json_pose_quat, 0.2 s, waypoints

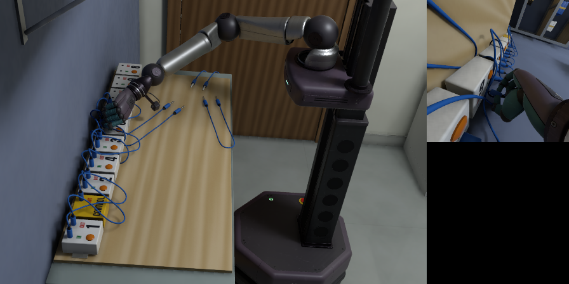R 762 229 88, 89 19 -41, -20 98 1, 1, tips 17 35 106, 18 57 108, 7 45 62, -10 43 55, -22 42 50. Base. Camera 455 1613 1111, -4 -79 -61, -100 -1 7
{"arm": {"position": [0.762, 0.229, 0.088], "rotation": [0.538, -0.083, 0.837, 0.059], "gripper": 0.001, "thumb": [0.017, 0.035, 0.106], "index": [0.018, 0.057, 0.108], "middle": [0.007, 0.045, 0.062], "ring": [-0.010, 0.043, 0.055], "little": [-0.022, 0.042, 0.050]}, "base": [0.000, 0.000, 0.000]}

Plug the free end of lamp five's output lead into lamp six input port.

{"arm": {"position": [0.763, 0.229, 0.088], "rotation": [0.537, -0.083, 0.837, 0.059], "gripper": 0.003, "thumb": [0.017, 0.033, 0.106], "index": [0.018, 0.059, 0.108]}}
